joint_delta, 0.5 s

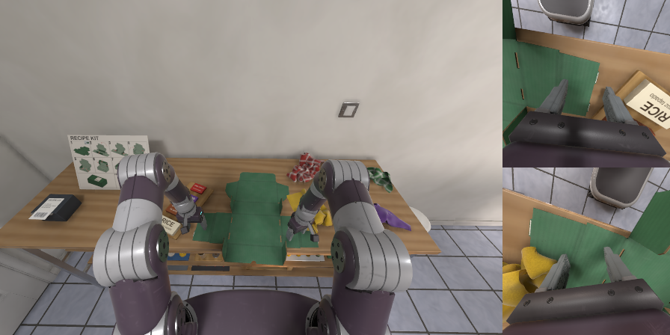R joints 4 31 42 91 12 17 -43, 412 -197 872, -1 6 -100, -47 88 6, 65. L joints 11 37 28 95 10 21 -23, 433 248 892, 0 -7 -100, 4 100 -7, 66. Torso joints 771. Base. Camera 25 0 1652, 72 0 -69, 0 -100 0

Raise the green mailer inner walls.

R554533479456477532470500 B500500500
